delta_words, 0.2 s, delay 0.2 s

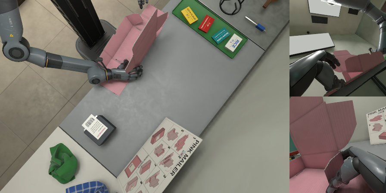R -63 983 312, 56 53 64, 82 -27 -50, 95, tips 17 -10 121, 28 98 126, 6 105 125, -18 104 121. L -16 979 686, 14 26 -96, -3 97 26, 44, tips 17 -18 123, 26 -79 125, 6 -80 124, -16 -82 121. Base. Camera 1011, 1 99 13, 100 -1 0

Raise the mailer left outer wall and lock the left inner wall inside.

R left 2 down 11 away 1 tipnear 1 tipright 1 close 1t484498497i500501499m500500500r500500500 L right 25 down 16 near 10 tipnear 3 ccw 1 open 7t500506500i500497500m500499500r500501500 B500500500
